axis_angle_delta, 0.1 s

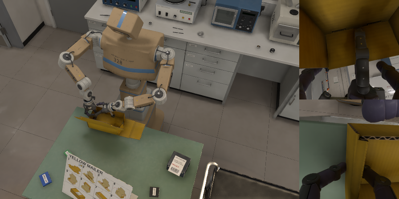R 457 -135 885, 16 11 -98, -6 99 10, 2, tips 0 -10 144, 0 8 145. L 425 -127 944, 8 -87 -49, 99 0 16, 99, tips 0 58 146, 0 -57 147. Base. Camera 1348 585 2506, -58 -19 -79, -32 95 1

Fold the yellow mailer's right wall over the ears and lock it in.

right position: 0.0 -0.2 -0.2; rotation: -0.84 0.41 -0.35 0.3; gripper: 0.0; thumb: 0.0 2.4 -1.3; index: 0.0 -3.9 -3.0
left position: 0.6 0.0 -0.2; rotation: 0.53 -0.46 0.71 0.1; gripper: 9.9; thumb: 0.0 0.1 0.0; index: 0.0 0.0 0.0
base: 0.0 0.0 0.0
